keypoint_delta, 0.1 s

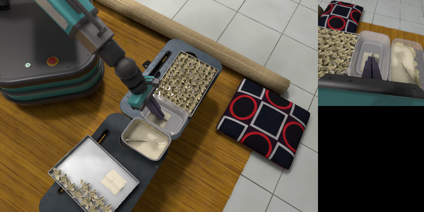R 56 960 414, 47 84 -26, -48 0 -88, 2. Camera 1197, 5 90 43, 100 -5 0

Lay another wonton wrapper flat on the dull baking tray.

R500493499502500504497500496
